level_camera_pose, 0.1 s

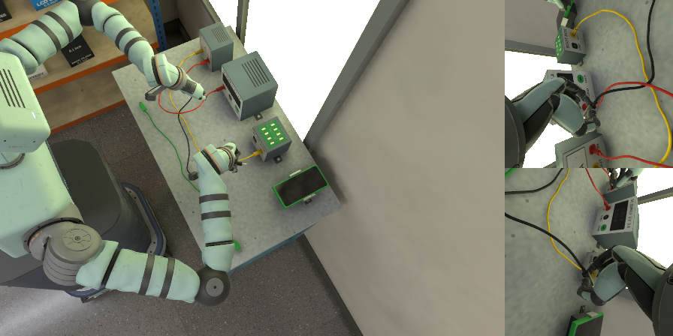R 50 1078 375, 44 88 -19, 8 17 98, 2, tips 15 28 90, 16 48 91, 5 38 53. L -84 1078 608, 2 87 49, -93 -17 34, 2, tips 15 -29 90, 17 -48 92, 6 -38 53. Base. Camera 1971, 8 94 32, 100 -9 0
R512770344544588481508517598002t500500500i500500500m500500500 L479769402502587549407483534002t500500500i500500500m500500500 B500500500

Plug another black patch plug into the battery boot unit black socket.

R512768349545588484494520598000t501506497i501493497 L483768400507588548415481548000t500494497i500507496
